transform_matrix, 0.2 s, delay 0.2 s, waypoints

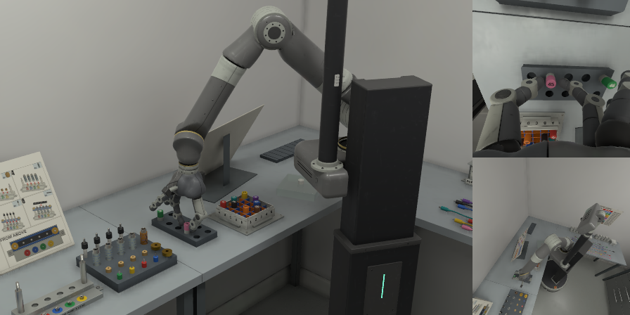R 148 517 56, 5 3 -100, 85 52 6, 27, tips 0 -26 175, 30 124 157, 0 24 178, -30 124 157. Camera -1583 871 976, 89 -26 -37, -28 -96 1
matrix: -0.520 0.853 0.046 0.148 0.854 0.519 0.033 0.517 0.004 0.056 -0.998 0.056; gripper: 0.027; thumb: 0.000 -0.026 0.175; index: 0.030 0.124 0.157; middle: 0.000 0.024 0.178; ring: -0.030 0.124 0.157

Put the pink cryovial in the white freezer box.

matrix: -0.520 0.852 0.054 0.149 0.854 0.519 0.031 0.517 -0.002 0.063 -0.998 0.056; gripper: 0.014; thumb: 0.000 -0.020 0.176; middle: 0.000 0.016 0.178; ring: -0.030 0.124 0.158
